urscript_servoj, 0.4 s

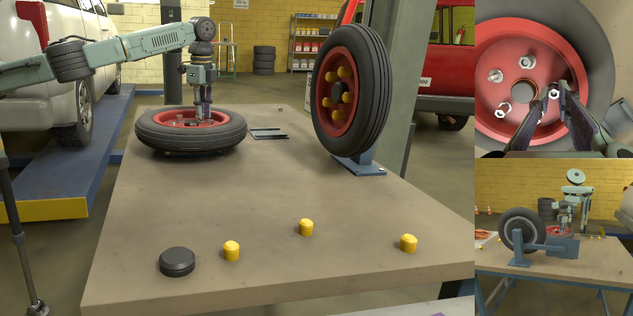R joints 18 103 -83 59 -83 103 -115, 851 135 100, 0 0 -100, 38 93 0, 16. Torso joints 619. Base. Camera 1094 -909 357, -11 93 -35, 99 13 3
servoj([0.3172, 1.7936, -1.4415, 1.0343, -1.4442, 1.7940, -2.0087])
rq_move(220)
set_torso([0.619])
set_base([0.000, 0.000, 0.0000])

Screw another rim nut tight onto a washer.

servoj([0.3144, 1.7908, -1.4414, 1.0320, -1.4460, 1.7948, -1.1349])
rq_move(232)
